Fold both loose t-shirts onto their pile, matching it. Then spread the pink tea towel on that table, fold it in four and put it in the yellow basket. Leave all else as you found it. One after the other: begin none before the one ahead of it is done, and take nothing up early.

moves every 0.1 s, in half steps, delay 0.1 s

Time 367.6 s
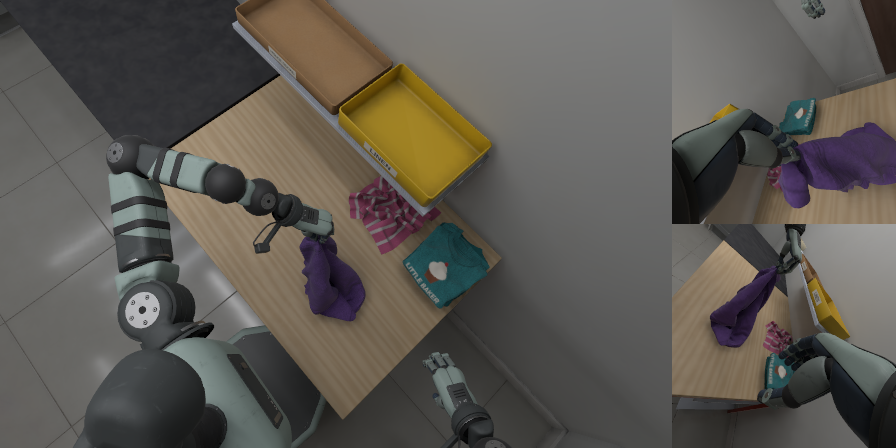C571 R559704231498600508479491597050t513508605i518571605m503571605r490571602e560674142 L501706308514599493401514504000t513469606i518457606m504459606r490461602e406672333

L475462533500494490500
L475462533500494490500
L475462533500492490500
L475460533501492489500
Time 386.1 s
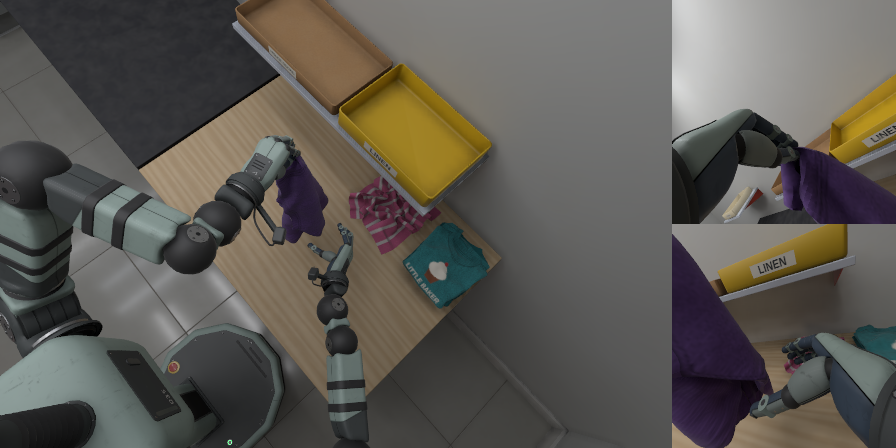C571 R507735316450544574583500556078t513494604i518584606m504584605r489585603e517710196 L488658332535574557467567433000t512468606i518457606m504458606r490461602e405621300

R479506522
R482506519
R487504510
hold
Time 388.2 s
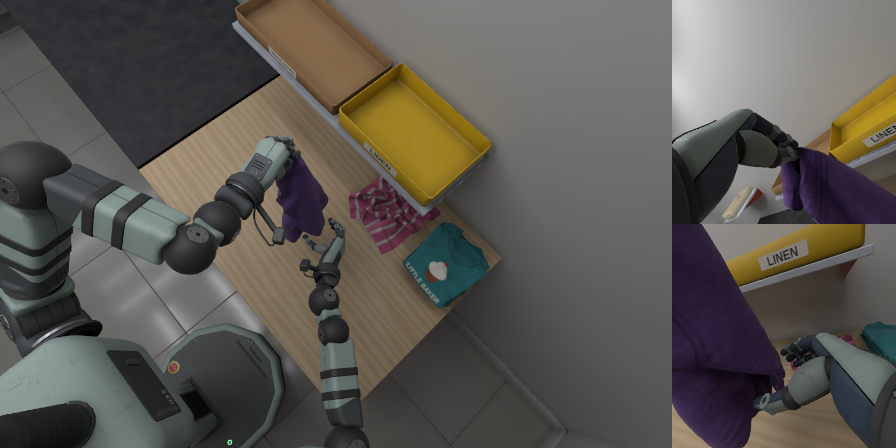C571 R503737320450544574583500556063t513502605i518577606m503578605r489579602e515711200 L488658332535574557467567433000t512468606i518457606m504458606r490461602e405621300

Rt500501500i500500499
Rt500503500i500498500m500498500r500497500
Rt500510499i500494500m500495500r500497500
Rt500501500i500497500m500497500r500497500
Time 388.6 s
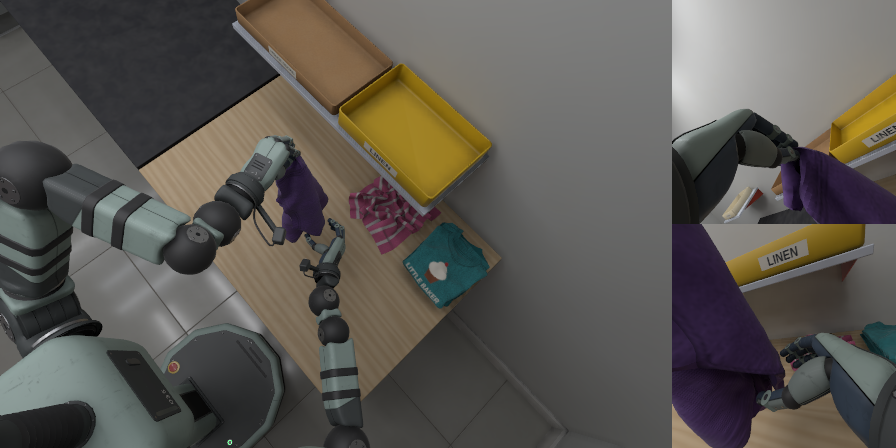C571 R503737320450544574583500556049t513511604i518573606m503574605r489575602e515711200 L488658332535574557467567433000t512468606i518457606m504458606r490461602e405621300

Rt500499500i500496500m500495500r500496500
Rt500504500i500498500m500498500r500494500
Rt500501500i500499500r500499500
Ri500497500m500497500r500497500
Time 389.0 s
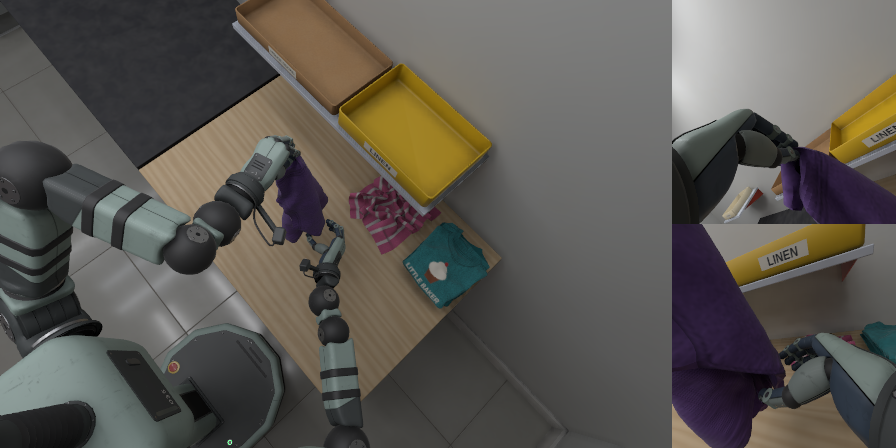C571 R503737320450544574583500556046t513512605i518571605m503572605r490570602e515711200 L488658332535574557467567433000t512468606i518457606m504458606r490461602e405621300

Rt500505500i500496500
Rt501514498i500492499m500496499r500495500
Rt500501500i500499500m500498500r500498500
Rt500498500i500497500m500495500r500496500
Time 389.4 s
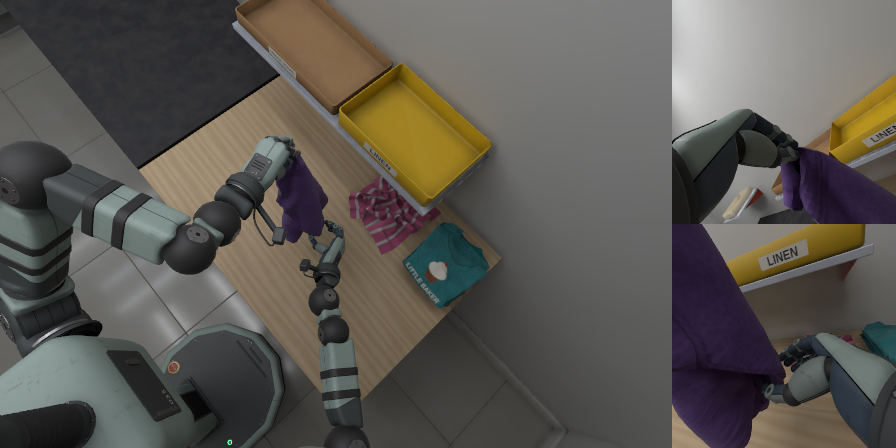C571 R503737320450544574583500556034t513520604i518565605m504568605r490567602e515711200 L488658332535574557467567433000t512468606i518457606m504458606r490461602e405621300

Rt499497500i500498500r500496500
Rt500499500i500499500m500498500r500496500
Rt500507499i500497500r500495500
Rt500500501i500499500m500499500r500499500
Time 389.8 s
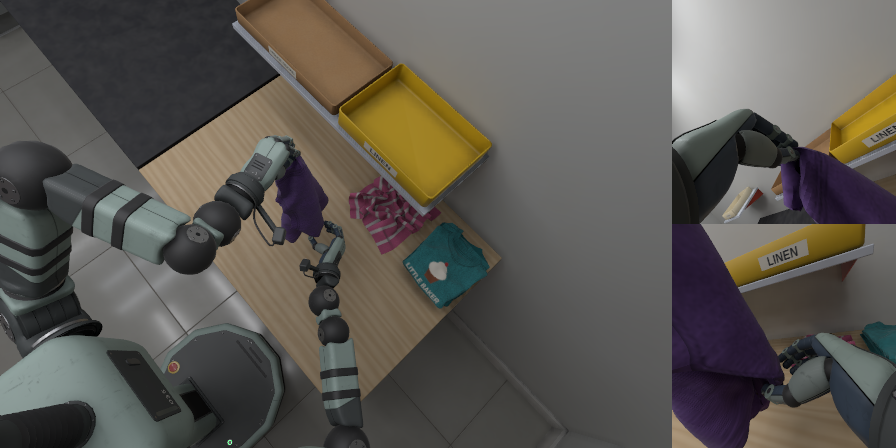C571 R503737320450544574583500556032t513519604i518562605m504565605r490561602e515711200 L488658332535574557467567433000t512468606i518457606m504458606r490461602e405621300

Rt500502500i500496500m500495500r500498500
Rt500499500i500499500m500498500r500498500
Rt501512498i500494499m500498500r500496500
Rt502522494i500488497m500496498r500496500
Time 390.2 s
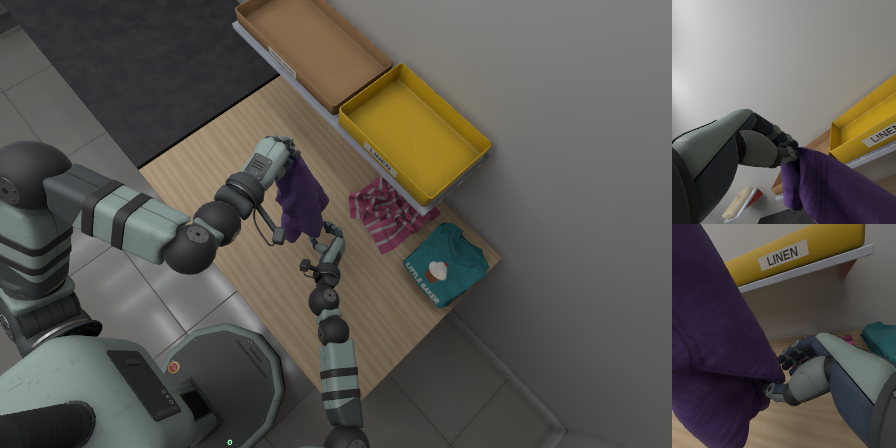C571 R503737320450544574583500556027t513521604i517560605m504562605r490559602e515711200 L488658332535574557467567433000t512468606i518457606m504458606r490461602e405621300

Rt503529489i500483495m500492497
Rt502522490i500486496m500492498r500497500
Rt501513494i499491497m500493499r500496500
Ri499490497r500496500
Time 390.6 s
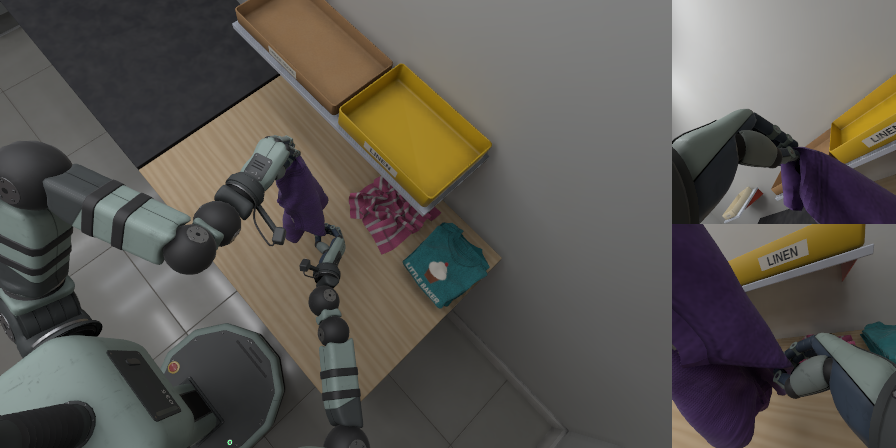C571 R503737320450544574583500556000t514541598i518551603m504553603r490555602e515711200 L488658332535574557467567433000t512468606i518457606m504458606r490461602e405621300

Rt502511495i499488496m500495499r500496500
Rt502511495i500486496m500495499r500496500
Rt502512494i499486495m500494499
Rt502513494i499485495r500497500
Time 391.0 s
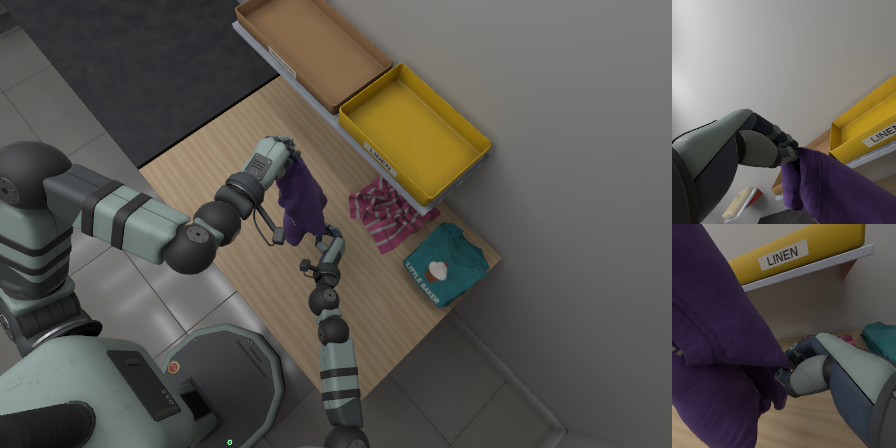C571 R503737320450544574583500556000t514541599i518550605m503552604r490550602e515711200 L488658332535574557467567433000t512468606i518457606m504458606r490461602e405621300

Rt502514493i499485494m500494498r500497500
Rt502515493i500484494m501494498
Rt502515492i499483493m501493498r500498500
Rt502515492
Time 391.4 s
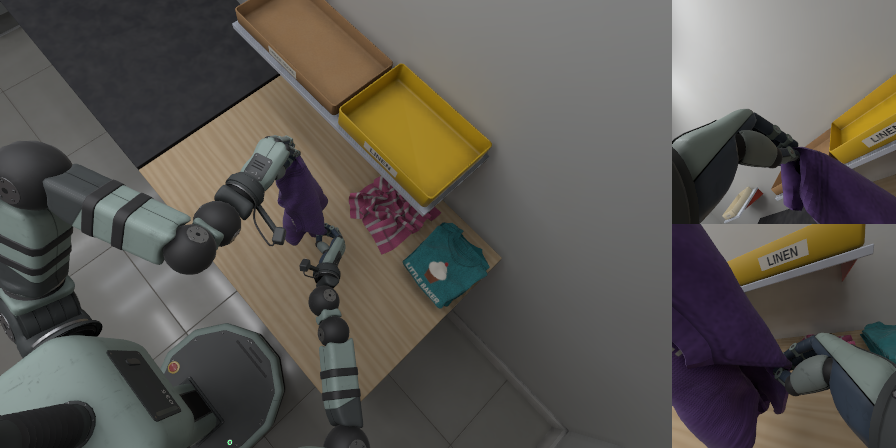C571 R503737320450544574583500556000t514542600i517551605m504550604r490547602e515711200 L488658332535574557467567433000t512468606i518457606m504458606r490461602e405621300

Rt502516492i499482493r500499500
Rr500499500
Rt502516491m500493497r500499500
Rt501517491i497481492m500493497r500498500
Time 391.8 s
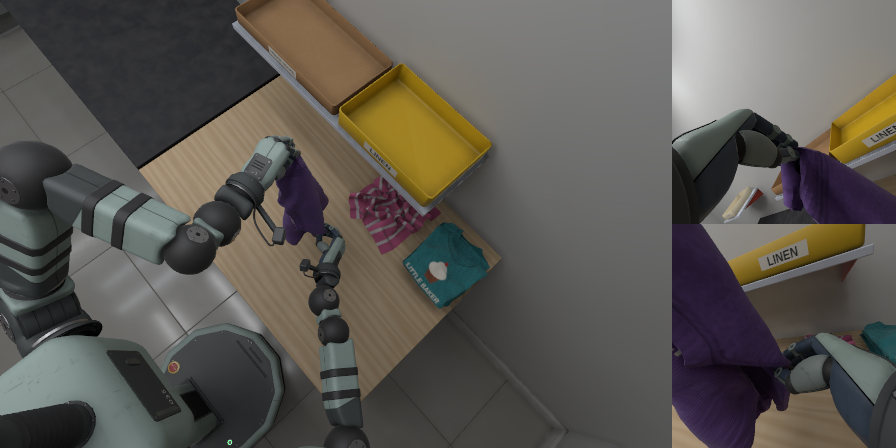C571 R503737320450544574583500556000t515543600i520551606m504549604r490546602e515711200 L488658332535574557467567433000t512468606i518457606m504458606r490461602e405621300

hold
hold
Ri499480492r500499500
hold
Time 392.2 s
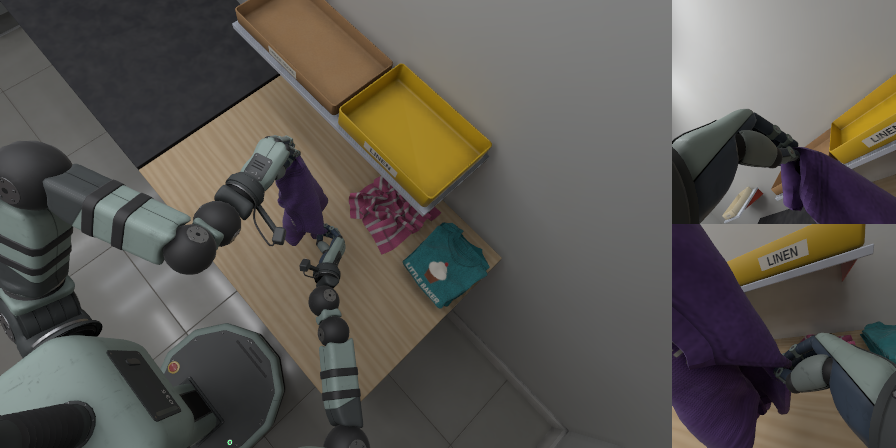C571 R503737320450544574583500556000t514543600i517551606m503548604r490544602e515711200 L488658332535574557467567433000t512468606i518457606m504458606r490461602e405621300

Rt503517490
Rm501493497r500499500
hold
Ri499479491
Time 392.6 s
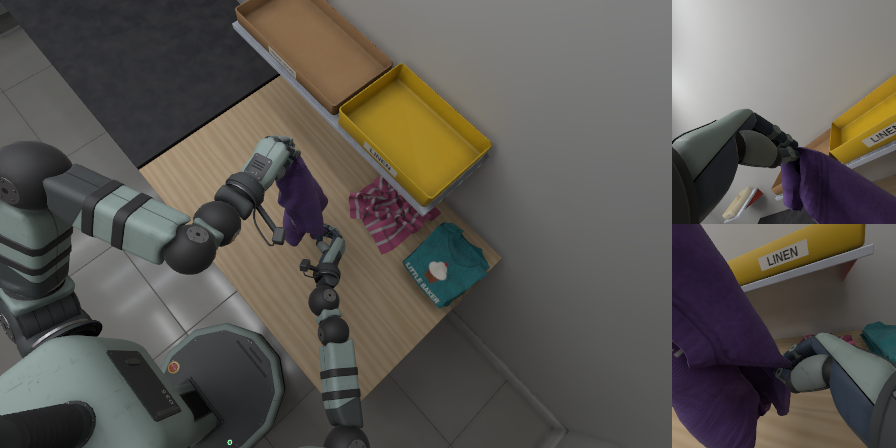C571 R503737320450544574583500556000t514543600i517551606m503548604r490544602e515711200 L488658332535574557467567433000t512468606i518457606m504458606r490461602e405621300

hold
hold
hold
Ri494482492
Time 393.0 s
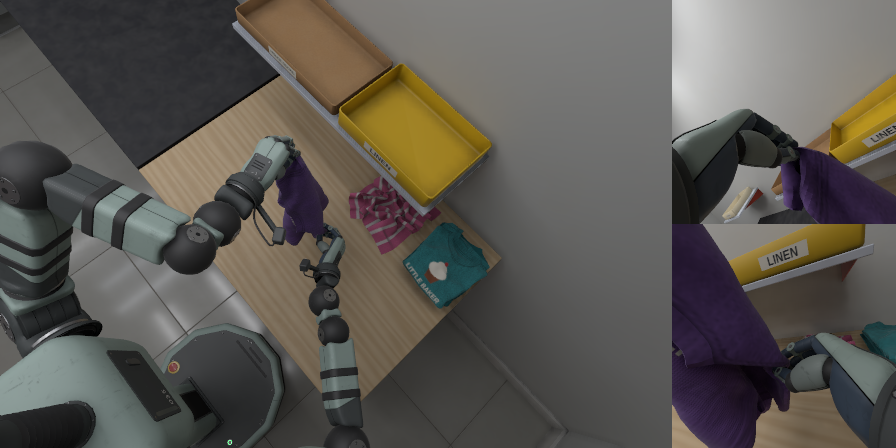C571 R503737320450544574583500556000t516543600i523549606m504547604r490543602e515711200 L488658332535574557467567433000t512468606i518457606m504458606r490461602e405621300

hold
hold
R504496492499500496500 L496500498499502498500e496496498
R512490483498498494500 L496502501497504500500e490492497
